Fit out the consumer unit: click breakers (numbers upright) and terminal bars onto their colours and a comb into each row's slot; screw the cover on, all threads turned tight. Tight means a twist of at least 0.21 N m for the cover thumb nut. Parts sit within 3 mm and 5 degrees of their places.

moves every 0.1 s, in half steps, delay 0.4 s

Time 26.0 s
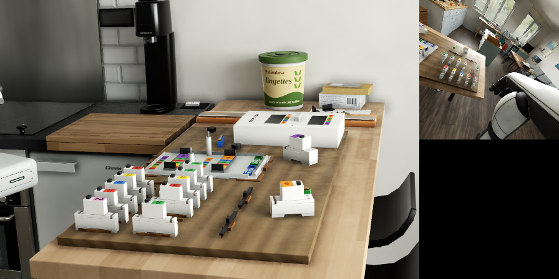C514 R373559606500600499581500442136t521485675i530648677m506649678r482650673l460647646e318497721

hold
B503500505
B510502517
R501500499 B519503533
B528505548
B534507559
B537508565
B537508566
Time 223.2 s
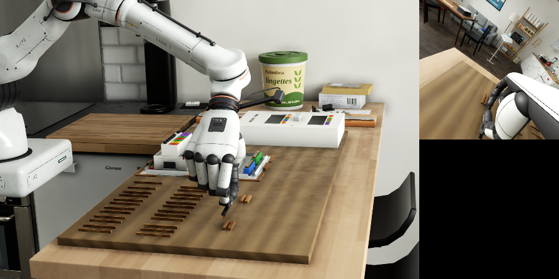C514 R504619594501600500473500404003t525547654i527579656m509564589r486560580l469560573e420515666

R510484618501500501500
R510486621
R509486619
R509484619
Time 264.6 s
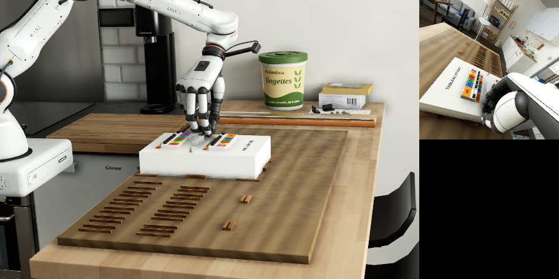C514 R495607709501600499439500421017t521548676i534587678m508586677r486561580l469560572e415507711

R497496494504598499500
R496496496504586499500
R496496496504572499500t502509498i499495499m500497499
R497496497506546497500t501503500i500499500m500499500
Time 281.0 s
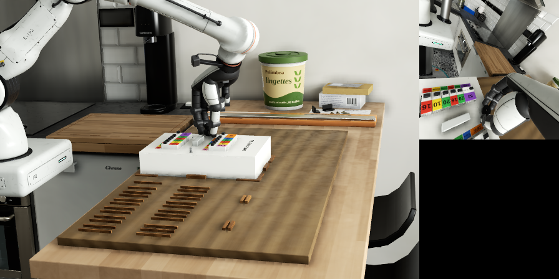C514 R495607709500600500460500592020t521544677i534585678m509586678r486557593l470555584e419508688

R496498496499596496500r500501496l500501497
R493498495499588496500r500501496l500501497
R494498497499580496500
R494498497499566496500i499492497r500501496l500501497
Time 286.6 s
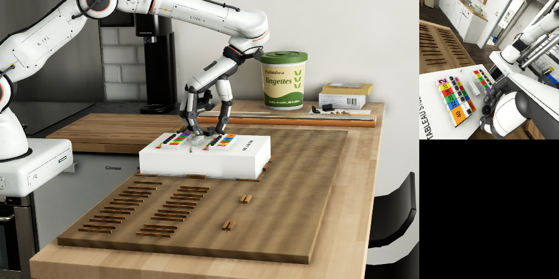C514 R495607709501600501405501470036t521538676i533595678m509596678r486557592l469557582e427519704

R496496501497396500500
R494496500499400499500l501500500
R494496500500406500500
R496496498500408500500
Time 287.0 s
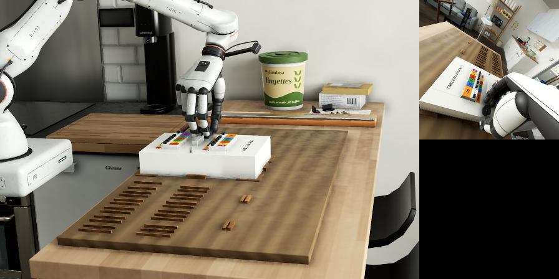C514 R495607709500600501458501409037t522538676i533595678m509595678r486557594l469556584e414507710

R496496498500410497500
R494496497501408499500
R494496497501408499500
R496498498503416497500
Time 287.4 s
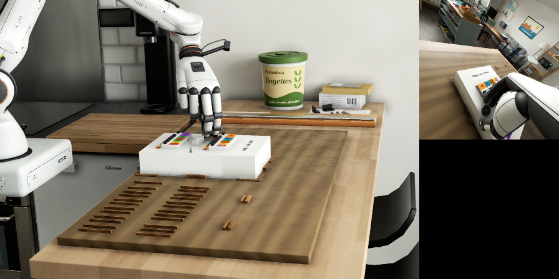C514 R494607709499600500531501405037t522537676i533595678m509595678r486557594l470556584e397494707

R496498498503426497500
R499498499501440499500
R500500497501454499500
R500496497503464497500
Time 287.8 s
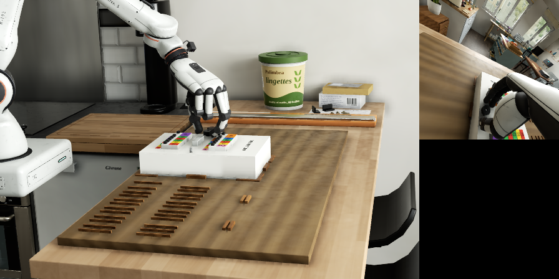C514 R494607708499600500584501446036t522537676i533595678m509594677r486557594l470556584e382487700

R499496496503470500500
R499496496501474499500
R499498499501478499500
R499500499501478499500
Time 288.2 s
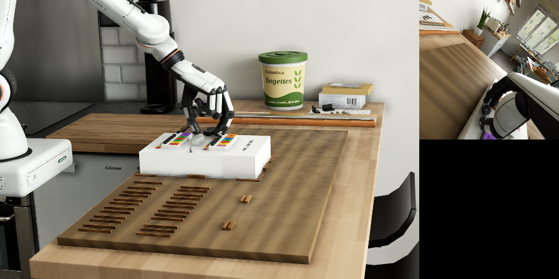C514 R494607708500600499599500489036t522537676i533595678m509595678r486557594l470556584e376485695

R499498499503478500500
R499498496501478501500
R499498499500476500500
R499500499500472500500
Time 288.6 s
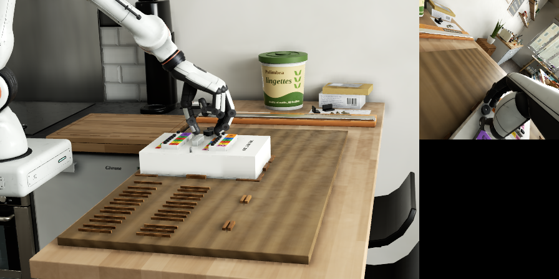C514 R494607708500600500600500506036t522537676i533595678m509595678r486557594l470556584e376485694

R499498499500470500500
R499498499503464500500
R499498499503456500500
R500498497501452499500
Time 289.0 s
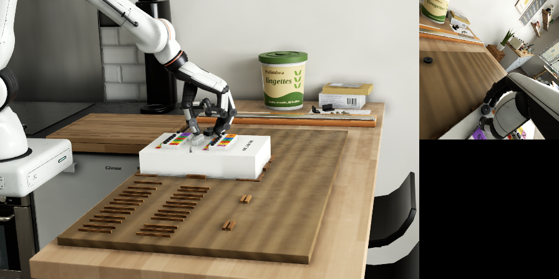C514 R494607708499600500597501524036t522537676i533595678m509595678r486557594l470556584e378485693

R499498499500440500500
R499500499501430501500
R500500497503422503500
R500500497500412503500
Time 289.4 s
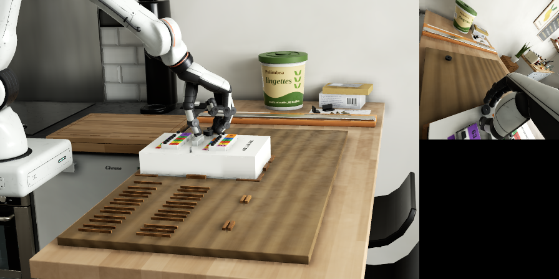C514 R495606708500600500583500556036t522537676i533595678m509595678r486557594l470556584e383487690

R500500497500404503500
R499502499501398504500
R497502497501398504500i500497499m500498500
R497502497498408504500t500503500i500494499m500495500
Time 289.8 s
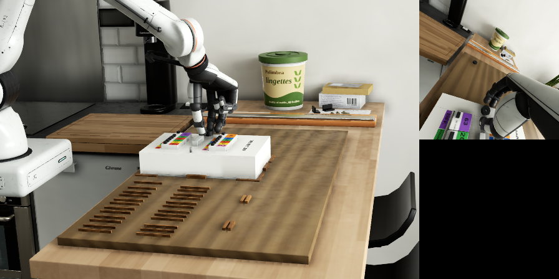C514 R495606708501600499537500593037t522537676i533595678m509595678r486557594l470556584e397493687

R499504499498428504500i500495500
R497504500498456504500i500496500m500495500
Rt500503500i500496500m500495500
Ri500495500m500495500
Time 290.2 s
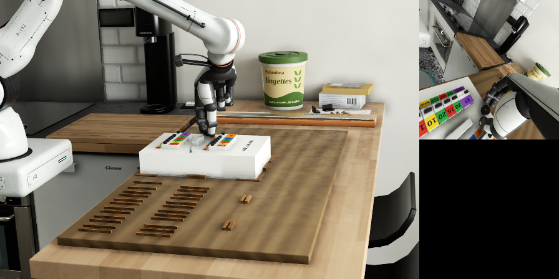C514 R496606708502600501464500593034t522538676i533592678m509593678r486557594l470556584e415505687

Rt500503500i500501500m500495500
R497498497499500501500t500503501i500501500m500501500
Rt499503501
Rt499504500
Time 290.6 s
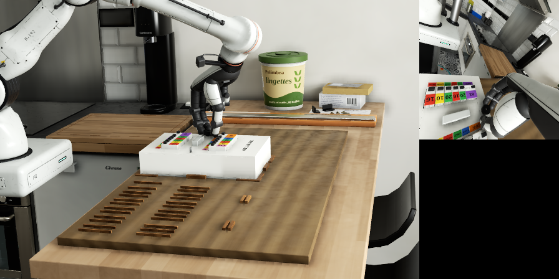C514 R496607708501600501447500585026t522541676i534589678m509588678r486557594l470556584e420509689

Rt500506500
Rt500506500
Rt501506498i500497499m500497499r500500499
R496500498500512500500t501513495i499492498m499492497r500500496l500500497
R496500498500540500500t502521492i498488496m499488495l501500496
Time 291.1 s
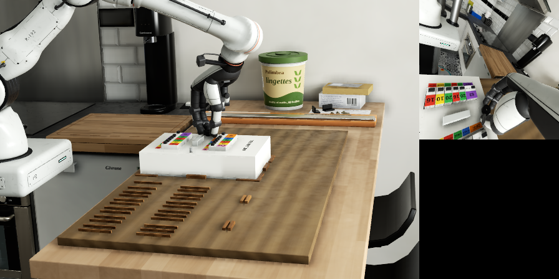C514 R496607708500600500447500585022t521546677i534589678m509588678r486557594l470556584e420510689

R496498498500568500500t502523492r500500496
R496498498501588499500t503523493r500500496l501501496
R494498497500598497500r500500496
R494496497500600497500r500500496l501501497
R496496498500600494500r499501496l500501497
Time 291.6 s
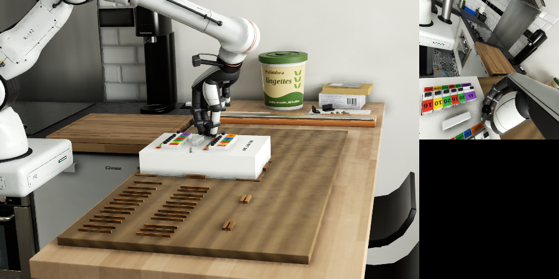C514 R495607708499600499459500591018t521547676i534587678m509587677r486557591l470556582e418507688

R496496498500592494500
R496496498499584496500r499501496l500501497
R497496500499574496500
R497496500499562496500i498489497r500501497l500501497
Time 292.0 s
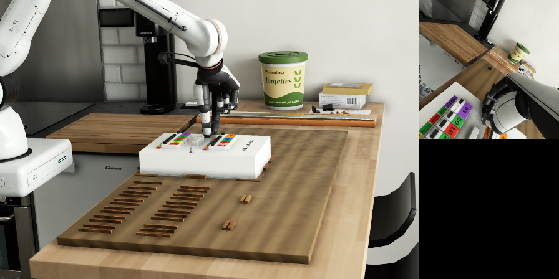C514 R495607708498600499527501596018t521548676i534587677m509586677r486557586l470557578e402495686

R497496500499550496500
R497498500497542497500r500502498
R499498499499538499500
R499498499499532499500
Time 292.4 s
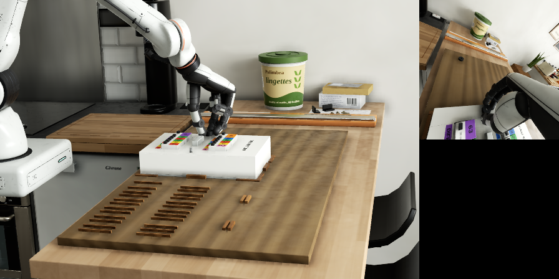C514 R495607708498600501580501560018t521548676i534587677m509586677r486558582l470558574e386488690

R499498499499528499500r499502499
R499498499499524499500
R499498499499522499500
R499498499499522499500
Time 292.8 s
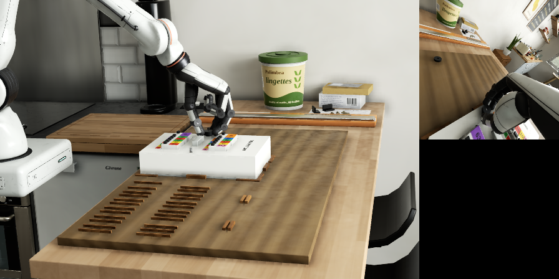C514 R494607708499600501596501529018t521548676i534588678m509587677r486559580l469559572e379486692

R499498499500524500500
R499498499500524500500
R499498499500526500500
R499498499500530500500
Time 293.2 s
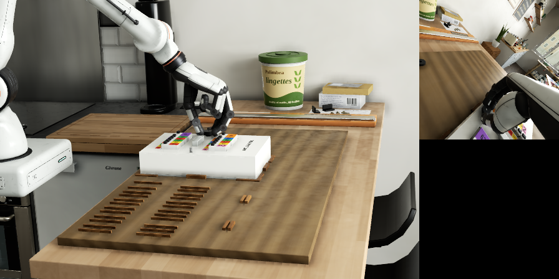C514 R494607708500600501600500508018t521548676i534588678m509587677r485561579l469559572e376485694

R499498499497532500500
R499498499497536500500
R500498500500544500500
R500498500500554500500
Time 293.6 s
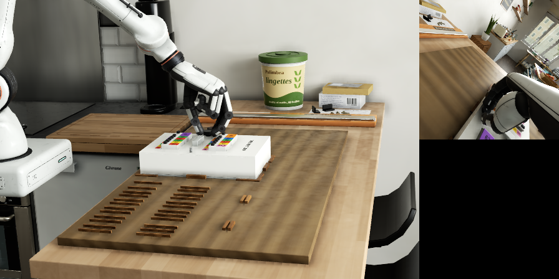C514 R494607708500600501600500492018t521548676i533588678m509587677r485561579l469559572e376485694

R500498500497570500500
R500500500497584500500
R500500500497584500500
R499500499499582501500
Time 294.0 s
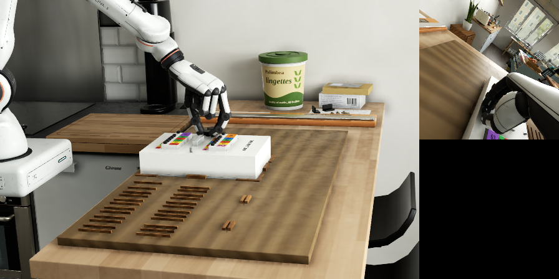C514 R494607708500600501593501464018t520548676i533587678m509587677r485561579l469559572e378485697

R500502497499576501500
R500502497499574501500
R499502499500576503500
R499502499501576501500
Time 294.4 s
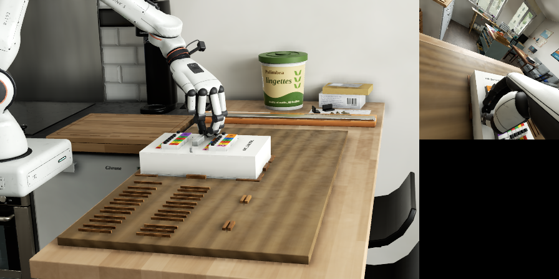C514 R494607709501600501558500419018t520548676i533587678m509587677r485561579l469559572e387489703

R499502496501576501500
R497502497500576503500t507523492
R497502497500572503500
R497502497501568501500
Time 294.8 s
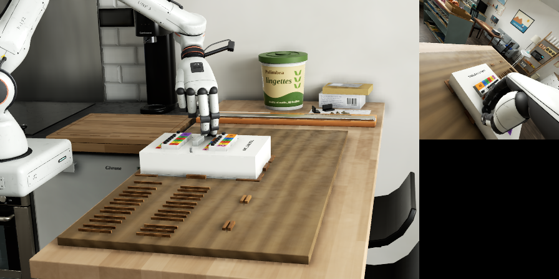C514 R494607709501600500504500400018t520548676i533587678m509587677r485561579l469559572e401497709

R494502497503562500500
R494502497504560502500t510522493m500489496
R496502498504556502500
R496502498503552500500
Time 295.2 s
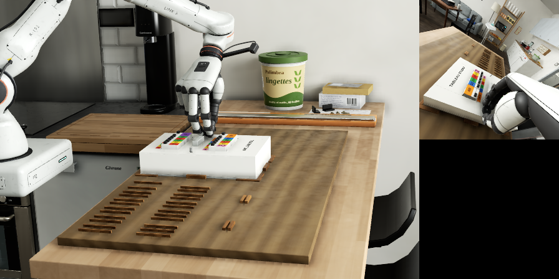C514 R495607709501600499449499414016t517548676i534585677m509587677r485561579l469559572e415507711

R494502500503550500500
R496502501503548500500t515523493i498494498
R496502501503544500500
R494502503503542500500t513522494
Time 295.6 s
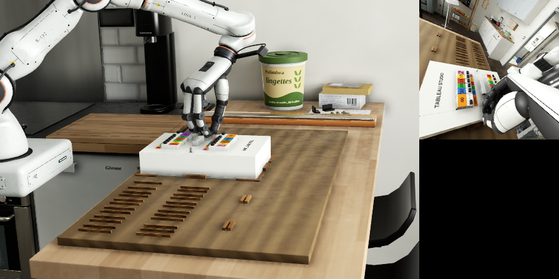C514 R495607709500600499417500444016t517549676i534584677m509587677r485561579l469559572e423515709

R496502501501540499500
R499502496501536499500i498490497m499492497
R499502496501522499500
hold
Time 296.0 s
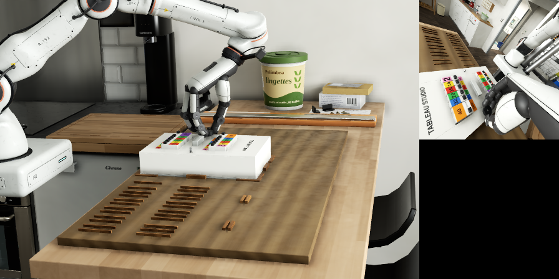C514 R495607709500600499402500478016t511549675i534585677m510587677r485561579l469559572e428520704

Rt516520494i498492497
hold
R499500496501506499500
R499500496501522499500t517520494i497491497
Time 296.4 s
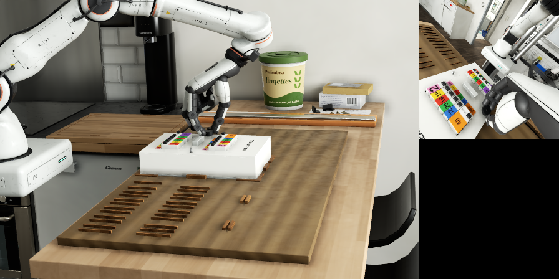C514 R495607709500600499400500497013t507550675i534584677m509585677r485561579l469559572e429520702

R499500496501538499500
R499500496501548499500
R499500496501546499500
R499500496501528499500t518517495i498490496
